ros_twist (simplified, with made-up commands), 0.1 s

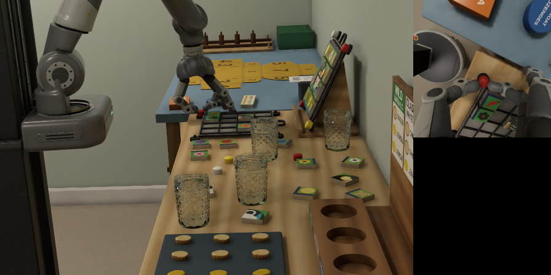R 412 262 22, 4 1 -100, 95 30 5, 14, tips 0 -16 158, 30 95 177, 0 21 160, -30 95 176. Base. Camera 408 -1765 563, 1 96 -30, 100 -3 -6

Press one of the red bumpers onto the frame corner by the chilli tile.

twist: {linear: {x: 0.001, y: -0.007, z: -0.008}, angular: {x: 0.00, y: 0.00, z: 0.00}}
gripper: {position: 0.000}
thumb: {thumb_x: 0.000, thumb_y: 0.000, thumb_z: 0.000}
index: {index_x: 0.000, index_y: 0.000, index_z: 0.000}
middle: {middle_x: 0.000, middle_y: 0.000, middle_z: 0.000}
ring: {ring_x: 0.000, ring_y: 0.000, ring_z: 0.000}
cmd_vel: {linear: {x: 0.000, y: 0.000}, angular: {z: 0.00}}
